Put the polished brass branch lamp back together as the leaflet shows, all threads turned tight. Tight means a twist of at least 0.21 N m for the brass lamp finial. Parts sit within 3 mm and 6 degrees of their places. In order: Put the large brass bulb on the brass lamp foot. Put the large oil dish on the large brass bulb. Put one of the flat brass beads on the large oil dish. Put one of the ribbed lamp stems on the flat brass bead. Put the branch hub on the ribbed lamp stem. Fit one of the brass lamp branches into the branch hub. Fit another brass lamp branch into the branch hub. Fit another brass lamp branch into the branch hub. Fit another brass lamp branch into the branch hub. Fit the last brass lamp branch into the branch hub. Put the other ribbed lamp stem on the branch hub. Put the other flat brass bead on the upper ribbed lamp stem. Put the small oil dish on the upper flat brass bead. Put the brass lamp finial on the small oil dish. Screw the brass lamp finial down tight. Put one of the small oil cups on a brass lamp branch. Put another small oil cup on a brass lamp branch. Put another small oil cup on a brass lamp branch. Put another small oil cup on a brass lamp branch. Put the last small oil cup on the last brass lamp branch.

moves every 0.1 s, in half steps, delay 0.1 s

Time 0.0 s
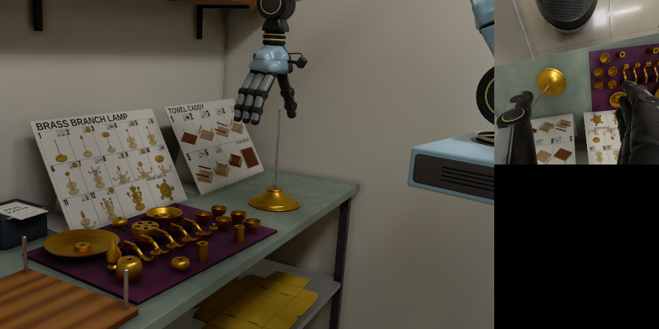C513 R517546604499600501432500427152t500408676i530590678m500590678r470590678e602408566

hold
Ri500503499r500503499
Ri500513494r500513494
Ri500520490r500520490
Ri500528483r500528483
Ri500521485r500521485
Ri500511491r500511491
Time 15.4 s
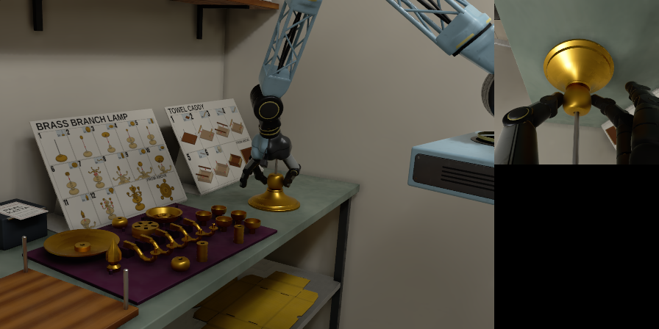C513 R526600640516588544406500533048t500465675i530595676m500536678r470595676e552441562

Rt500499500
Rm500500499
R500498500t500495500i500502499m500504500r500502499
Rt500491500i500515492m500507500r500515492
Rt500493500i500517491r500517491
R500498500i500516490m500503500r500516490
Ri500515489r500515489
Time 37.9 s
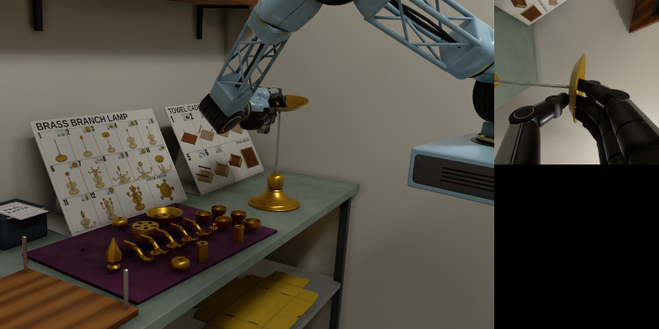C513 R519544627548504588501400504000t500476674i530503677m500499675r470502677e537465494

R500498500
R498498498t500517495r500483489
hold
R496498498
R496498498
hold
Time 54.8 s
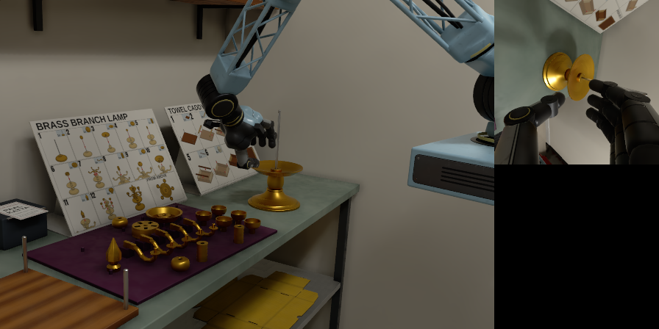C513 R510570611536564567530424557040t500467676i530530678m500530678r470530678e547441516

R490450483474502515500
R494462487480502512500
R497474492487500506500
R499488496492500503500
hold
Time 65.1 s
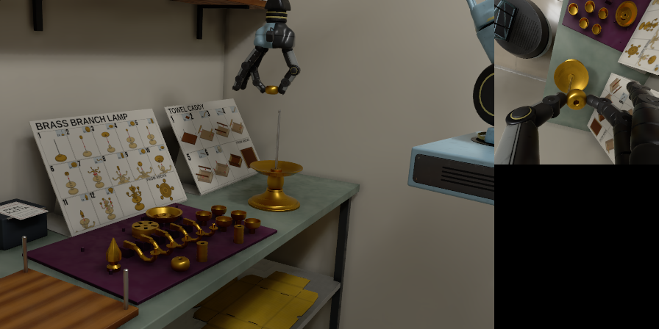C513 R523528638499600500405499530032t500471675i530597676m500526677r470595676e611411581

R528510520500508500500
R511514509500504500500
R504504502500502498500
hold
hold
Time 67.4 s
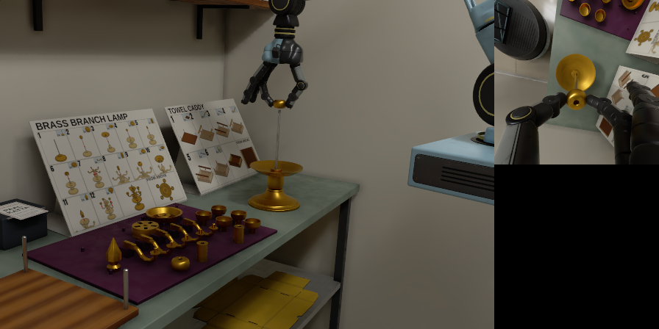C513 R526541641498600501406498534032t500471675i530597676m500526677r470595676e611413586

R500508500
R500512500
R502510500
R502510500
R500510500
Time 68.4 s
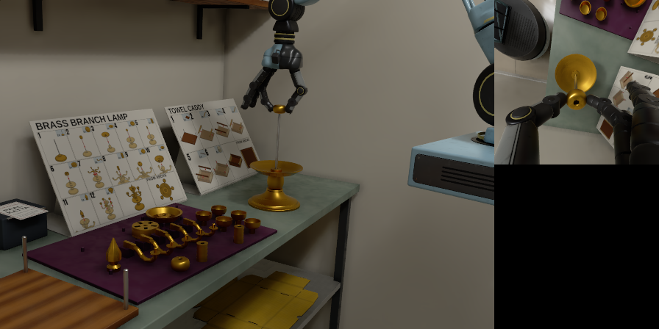C513 R526544641499600501406498534032t500471675i530597676m500526677r470595676e609414587

R499528496521500493500
R499536496527500491500
R499544494532500488500
R499548494536500486500
R499548494536500486500e441512471
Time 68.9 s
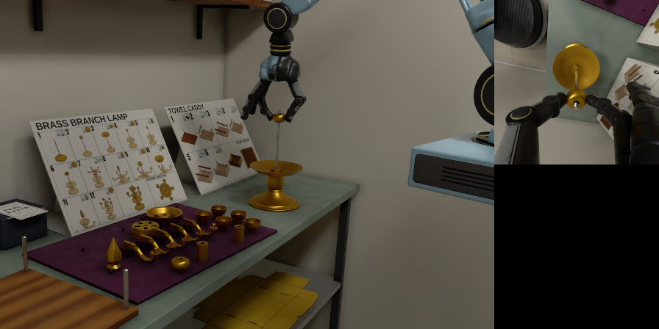C513 R526553641507597522406499534032t500471675i530597676m500526677r470595676e598415580

R499550494536500488500e439518474
R499566496529500492500
R499582496521498493500
R500590498513498496500
R500588500
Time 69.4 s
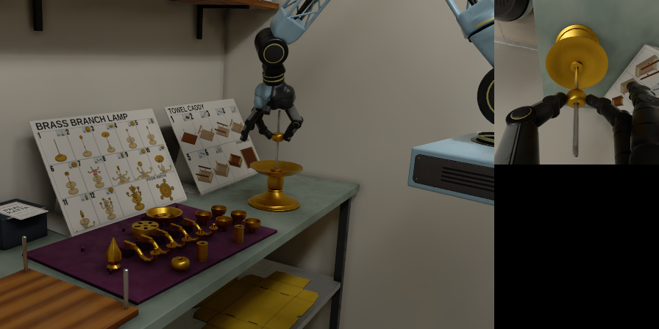C513 R525570640514589543406499534032t500471675i530597676m500526677r470595676e582422577

R502574500
R502562500
R502542500
R500526498
R500512500
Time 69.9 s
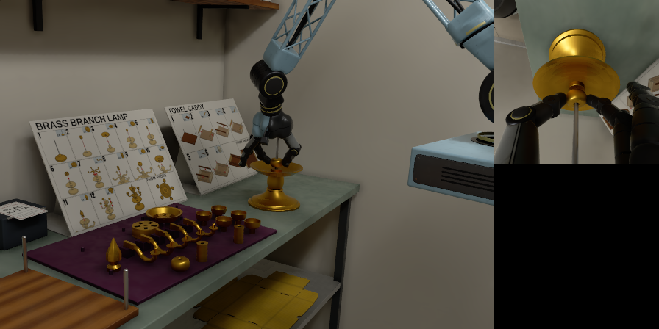C513 R525586640515588545406499533032t500471675i530597676m500526677r470595676e573430580

hold
hold
Rt500509498m500486496
R500502500t500501500m500499500
Rt500499500m500501500
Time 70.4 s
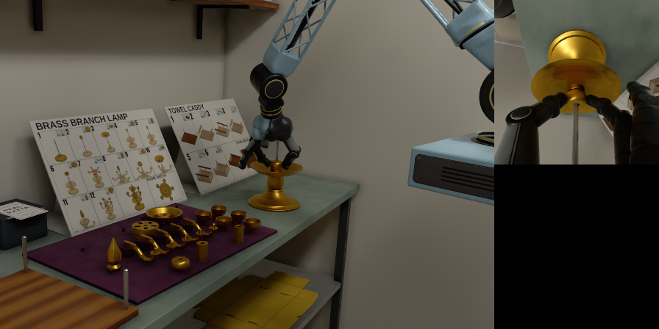C513 R525587640514588545406498533033t500470675i530597676m500526677r470595676e572430579

hold
Rt500500499
R500500500t500499500m500501500
Rt500495500i500502499m500505500r500502499
Rt500493500i500514492m500508500r500515492
Rt500493500i500520487r500517491
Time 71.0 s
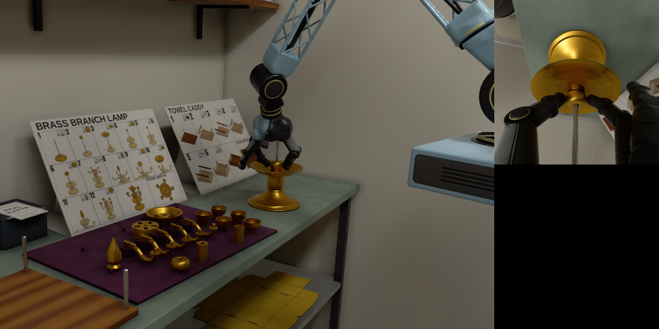C513 R525587640514588545406498533041t500466675i530598675m500531678r470596675e572430579

Rt500497500i500520486m500503500r500516490
R500494496i500514489r500515490
R497478490i500509493r500513491
R493462475498500500500r500509493
R484450452i500503498r500504496
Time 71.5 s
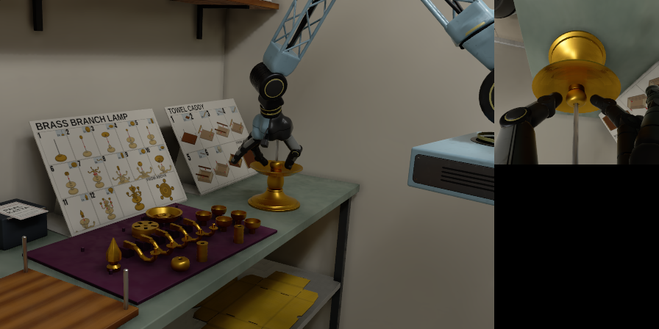C513 R525584639514588545406498533050t500462675i530623659m500535678r470621660e574427578

R476456431494498501500i500501499e525472477
R467478411492498503500e513482479
R464504403488498503500r500501499
R458516396486496502500i500504496
R459516394486496502500i500505496
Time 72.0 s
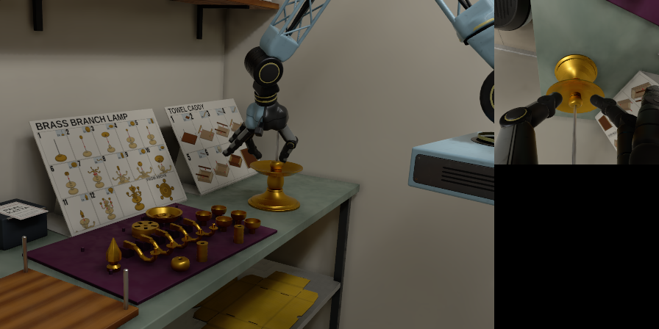C513 R517579619512591539405499532050t500462675i530620661m500535678r470624657e576423572

R463514395487496504500
R462516397485496504500
R460516396485496504500i500501499
R458516396485496504500e481512494
R460516396486496502500e478514495
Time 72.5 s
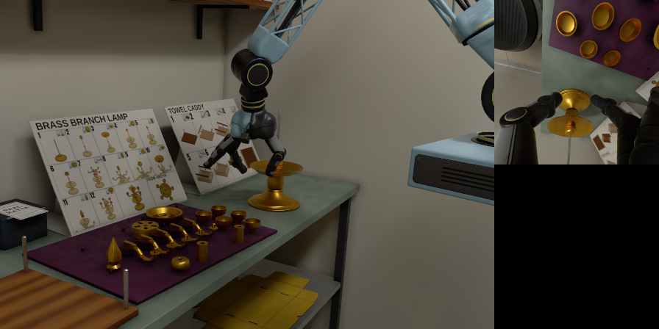C513 R507583592507595529404499528050t500462675i530625657m500535678r470624657e571425567

R462516397486496502500e476516495
R460516398485496504500
R460516396485496504500
R460516398485496504500
R460516396486496502500
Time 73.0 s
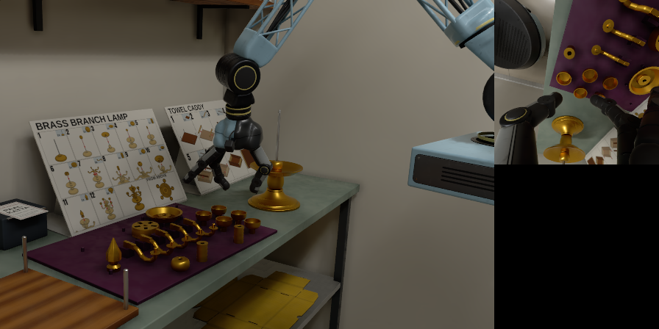C513 R497587565504598518403500525050t500462675i530625657m500535678r470624657e564429564

R460514396486496502500
R460516396485496504500
R460516398485496504500e469528492
R464518399486496502500e467532492
R465522407488496503500e465534490
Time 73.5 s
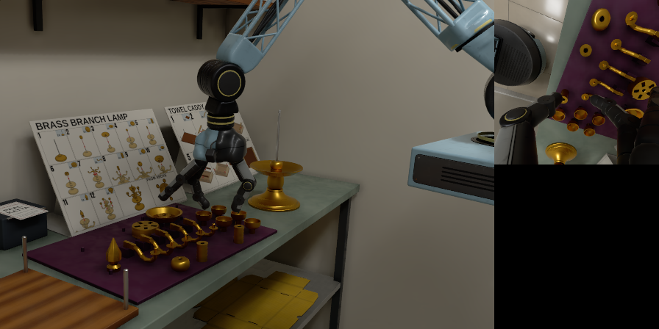C513 R486591538502600507402500521050t500462675i530625657m500535678r470624657e556436560

R470528420490496503500
R480534447492498503500
R491532477
R499520496
hold
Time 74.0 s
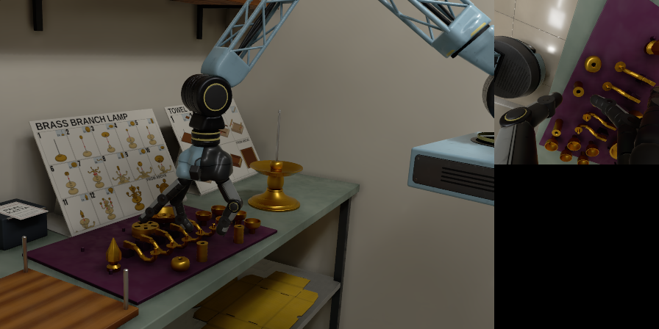C513 R480598524500600500402500519050t500462675i530625657m500535678r470624657e549443558

hold
hold
hold
R500518504
R497536506t500504500m500496500
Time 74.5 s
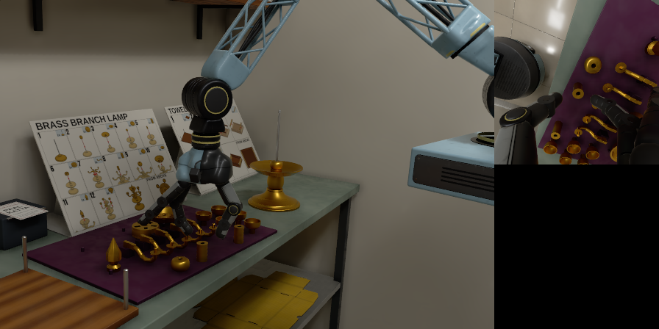C513 R480599524500600500402500520050t500462675i530625657m500535678r470624657e548443558

R497548506
R498544502m500496500
R502526500t500504500m500497500
R502510500i500498501m500494499r500499501
Rt500500501i500499500m500500501r500501500
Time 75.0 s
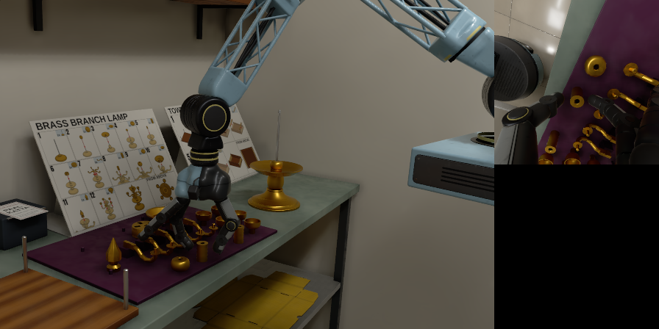C513 R480608525500600500402500520041t500466675i530625657m500530678r470624657e544449557

Rt500500501i500501500m500499500
R500500500t500507499i500498502m500490498r500496503
Rt500502500i500501499m500501500r500499500
Rt500501500m500501501r500501499
Rt500502500m500500501
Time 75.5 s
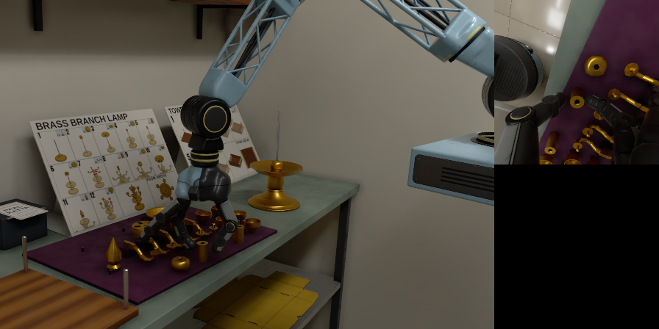C513 R480608525500600500402500520032t500470676i530623658m500526677r470622658e544449557

Rt500506500m500494500
Rt500510500m500490500
Rt500511500m500489500
Rt500500499i500500501m500498499r500499501
Rt500505497i500498502m500489495r500495504
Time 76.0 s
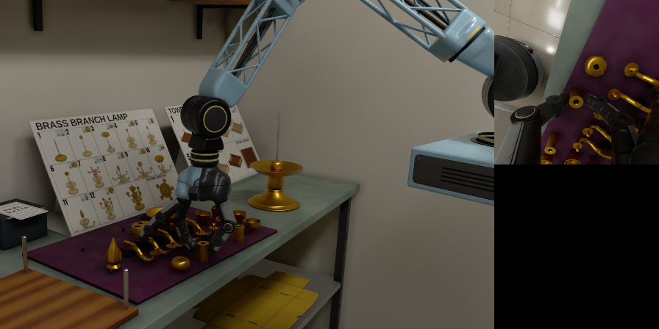C513 R480608525500600500402500519020t500477676i530625656m500520679r470625656e544448557

Rt500512494i500493506m500479489r500493506
R500496500t500516493i500491508m500475488r500492506
R500478500i500492507m500477490r500492506
R502456502t500517494i500494504m500475490r500492506
R508432517i500495504r500492505
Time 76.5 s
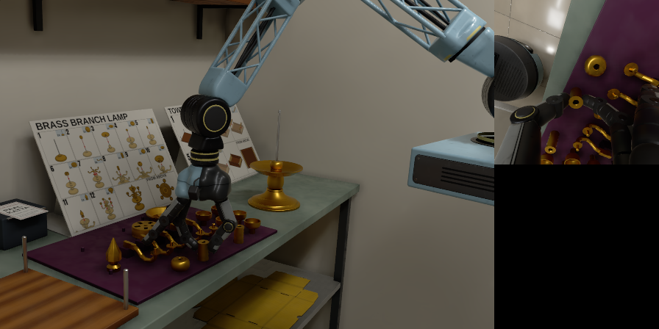C513 R480606525500600500402500520017t500477674i530613667m500518676r470615664e546446557

R516418536i500494504m500475489r500492505e552450535
R524422565500502500500i500494504r500492505
R534434587i500496502r500492505
R536444599498504498500i500498501r500492505
R538444599498504498500i500498501r500491504
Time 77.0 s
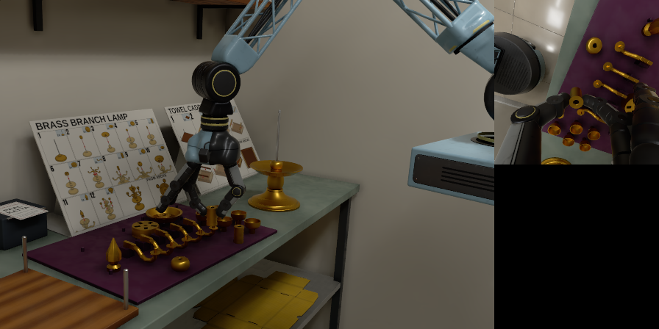C513 R486588539499600500402499520017t500478675i530605672m500518677r470603672e562433568

R538444599500506498500i500496502r500493503
R540444598
R538444597500504500500e571466543
R538444599i500496502
R538444601500504498500
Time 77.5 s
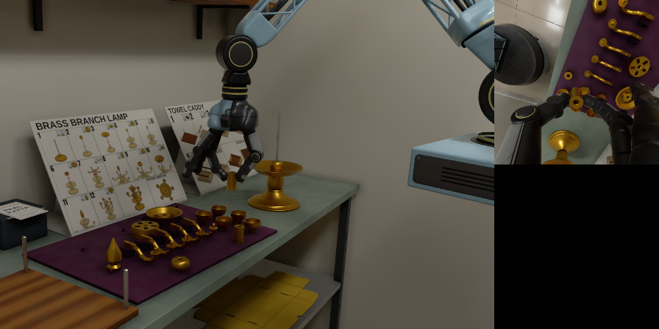C513 R496574564499600500403499524017t500478675i530601674m500518677r470595676e580423578

R538444597500504498500
R536444597500504498500
R538444599500504500500
R536444599500504500500i500498500
R538444597500504498500
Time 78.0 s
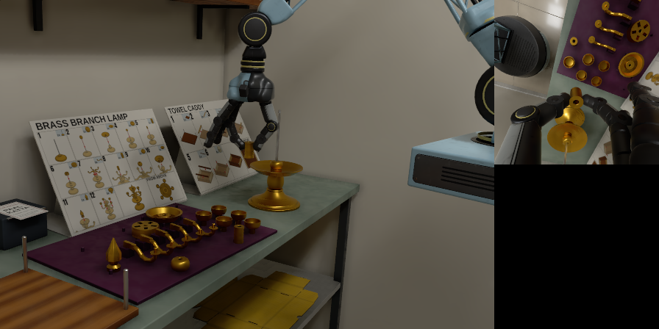C513 R506560589499600500404499527017t500478675i530598675m500518677r470595676e597417583

R538444597500504498500i500498501e554488519
R538446597500504500500e552490518
R536444599500504500500
R536444597
R536446597500504498500
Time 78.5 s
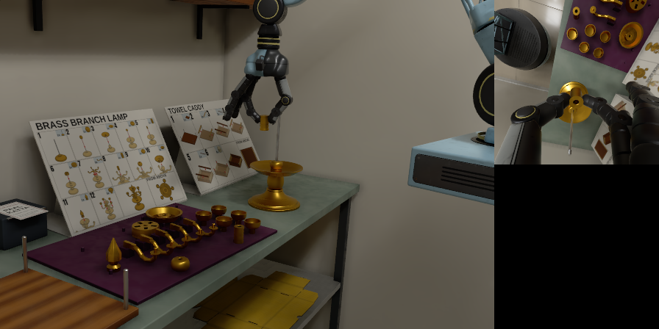C513 R515545614499600500405499530017t500478675i530595676m500518677r470595676e610413586

R538446597
R538448597500504500500
R533456589500504500500
R526482568
R515510542
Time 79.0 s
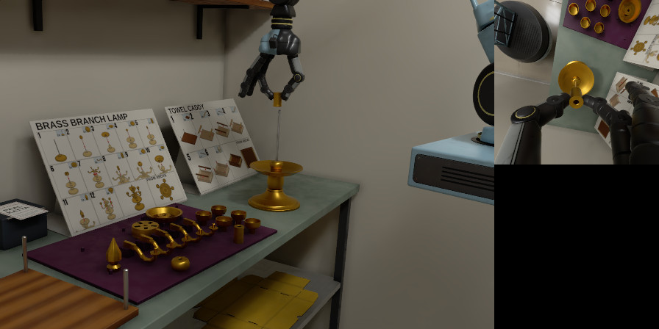C513 R525533637499600500406500533017t500478675i530595676m500518677r470595676e617413589

R506516517
hold
hold
hold
R500500500
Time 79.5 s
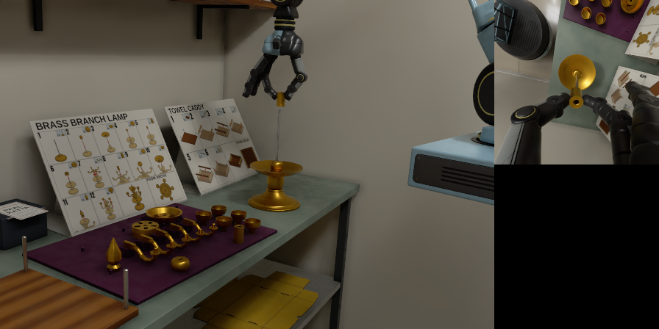C513 R526535641500600500406500533017t500478675i530595676m500518677r470595676e616414591

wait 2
R500502500
R500504500500502502500
R500508502500502504500
R500508502501500504500
R500508500
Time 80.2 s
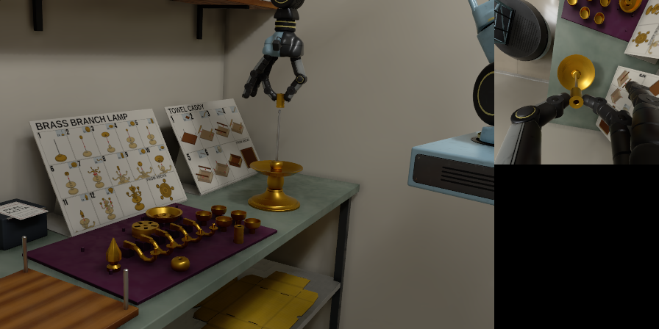C513 R526537641498600500406498534017t500478675i530595676m500518677r470595676e617414591

R500508500500500502500
R500508500
R500510502
R500510500
R500510500
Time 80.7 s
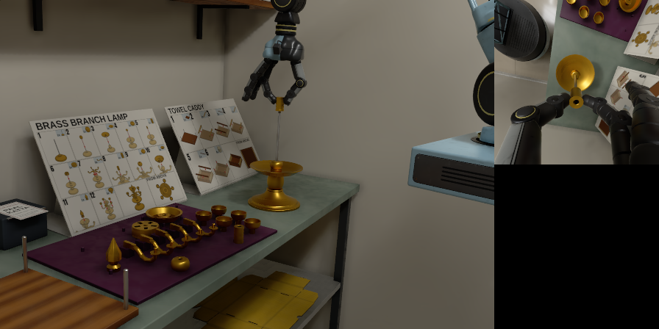C513 R526539641497600500406497534017t500478675i530595676m500518677r470595676e616415592

R502506500
hold
hold
hold
R500510498506500499500
R498520498513500496500
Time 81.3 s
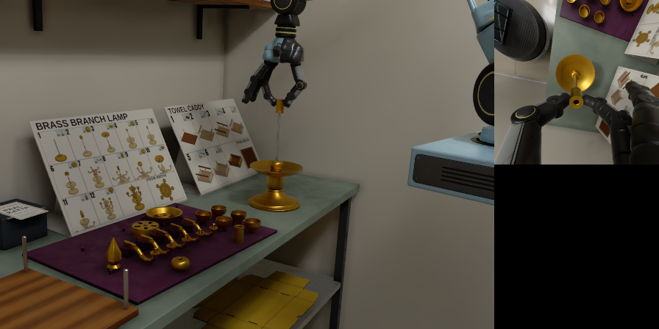C513 R526540642497600500406497534017t500478675i530595676m500518677r470595676e616415592

R497534494521500493500e474498483
R497542496527502491500
R501552494534502488500
R499554494536500488500
R497558492538500487500e437510474
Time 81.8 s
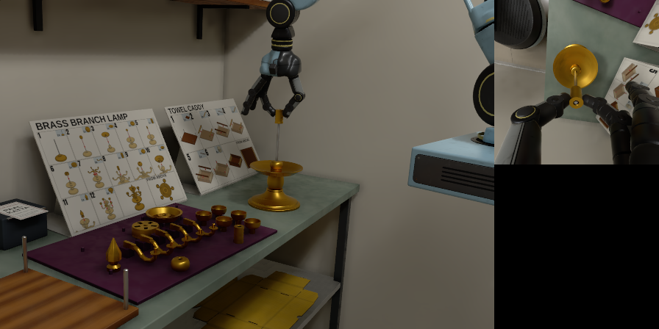C513 R526551641505598521406497534017t500478675i530595676m500518677r470595676e605415586

R499560494536500488500
R499572496531500490500
R499580496523500493500
R500578498515500496500
R500564498
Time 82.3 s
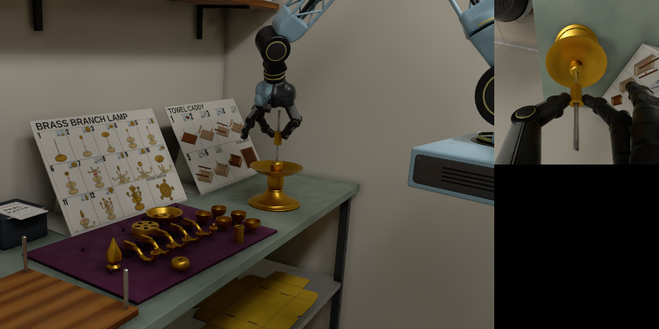C513 R525568640513589544406497534017t500478675i530595676m500518677r470595676e588422584

R500542498
R500528500
R500514500
hold
hold
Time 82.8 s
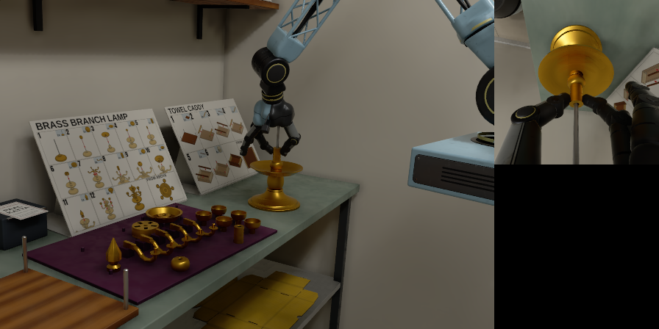C513 R525577640513588545406497534017t500478675i530595676m500518677r470595676e584425586

R500500500t500512496i500499500m500480492
R500498500t500504499i500499500m500493498
Rt500499500i500501500m500501500
Ri500501500
Rt500499500
Rm500500499
Rt500497500m500502500
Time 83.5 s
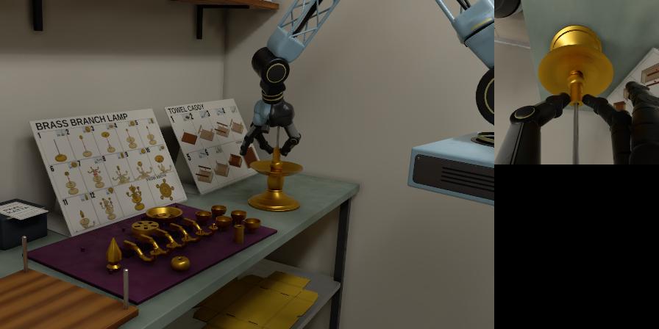C513 R525577640513588545406497534021t500476675i530596676m500521678r470595676e584425586

Rt500493500i500509495m500508500r500510495
Rt500493500i500516491r500516491
Rt500496500i500520487r500517490
R500498498i500516489r500515490
R499486492t500496501i500513490m500504501r500511492e510492499
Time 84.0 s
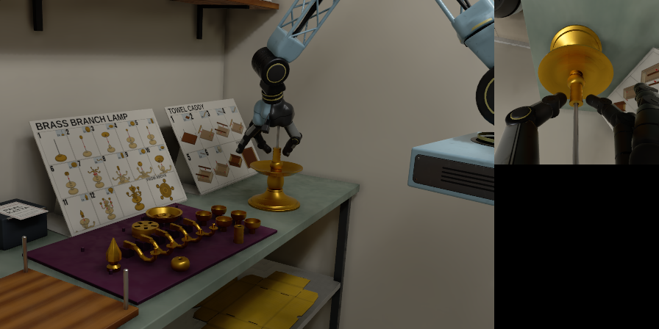C513 R525576640513588545406497534035t500469675i530613666m500528678r470611667e584425586

R494468481t500493501i500509493m500507501r500509494
R480456463498494500500t500490500i500506495m500510500r500506495
R463456443494490501500t500488500m500511500r500505496
R444480429490482501500t500488500m500512500
R429510425488476503500t500489500m500511500r500505496
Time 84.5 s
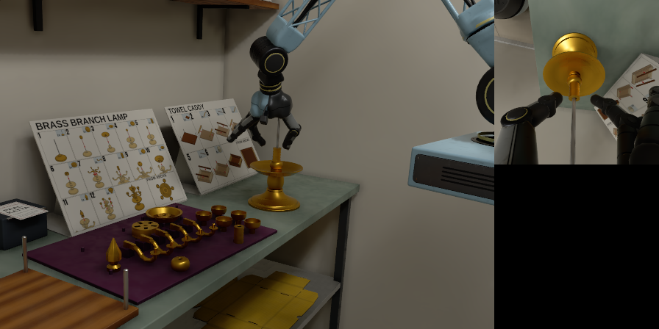C513 R520568631510589544404497529057t500459676i530624657m500539678r470621660e587421581

R419530422486472502500e470524512
R417532421486472502500r500502498e468530518
R419530422484472502500
R419530422484472502500
R419532422484472500500t500499500
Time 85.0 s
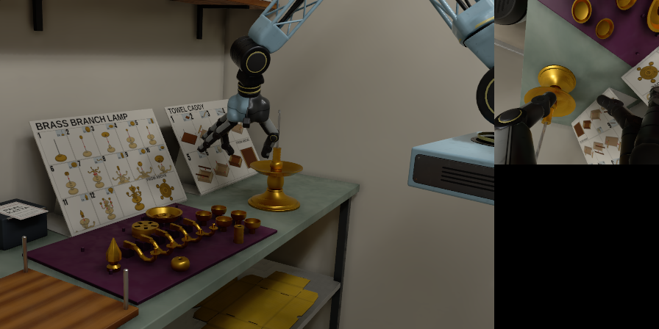C513 R499575611500594534400498506075t500450676i530624657m500548678r470624657e578428584

R419532422484472500500
R417532423484470500500e457550525
R419532424484472498500e455556525
R419532424486472498500e451560522
R417532421486472498500
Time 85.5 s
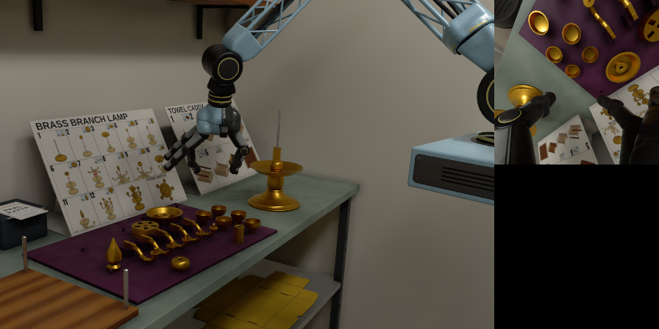C513 R478583591496598521402500481075t500450676i530624657m500548678r470624657e566441589

R417530421486472496500
R419532422484472496500
R417532421484472496500
R419532424487472494500e440586499
R421534424489472495500e436590492
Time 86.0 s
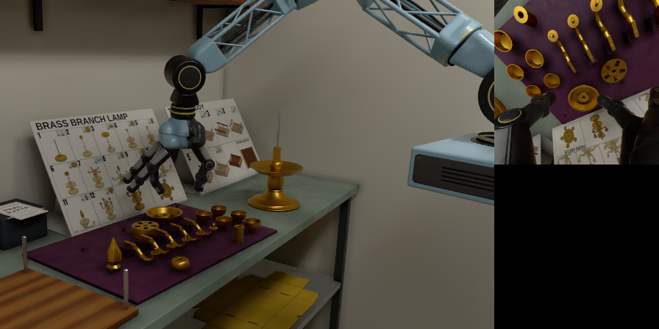C513 R457591571496600507410500457075t500450676i530624657m500548678r470624657e551460590

R426538430489474495500
R446542449492482497500
R469544472496490500500
R489530491
R498512498
